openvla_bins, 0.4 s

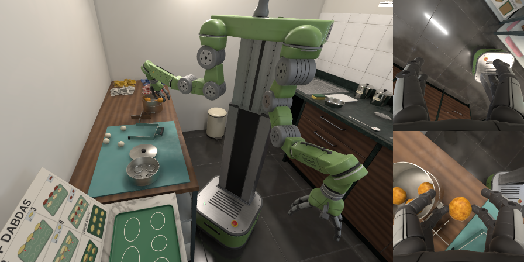R -255 -242 1398, 20 63 75, 80 33 -49, 86, tips 19 -51 147, 18 51 147, -18 33 147, -18 -27 147. L 419 321 680, -3 84 54, -79 -35 50, 126, tips 18 74 147, 18 -74 147, -18 -74 147, -18 74 147. Base. Camera 708, 3 -84 -54

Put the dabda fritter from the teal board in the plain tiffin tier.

96 82 185 129 124 125 174 128 128 128 128 128 128 128 128 128 128 128 128 128 128 128 128 128 128 255 128 128 128 128 128 128 128 128 128 128 128 128 128 128 128
